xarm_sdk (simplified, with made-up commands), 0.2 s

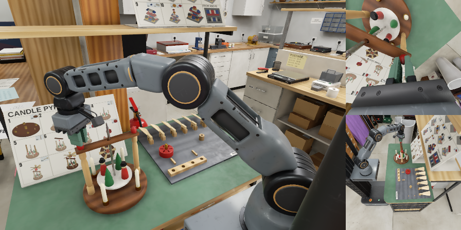R 476 404 262, 1 0 -100, -71 70 0, 10. Base. Camera -103 389 622, 78 -42 -47, -47 -88 2
arm.set_servo_cartesian([475.8, 403.9, 261.8, -179.9, 0.4, -134.7])
arm.set_gripper_position(93)
base.move(0.0, 0.0, 0.0)

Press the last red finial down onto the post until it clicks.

arm.set_servo_cartesian([475.9, 404.0, 260.9, -180.0, 0.3, -134.7])
arm.set_gripper_position(302)
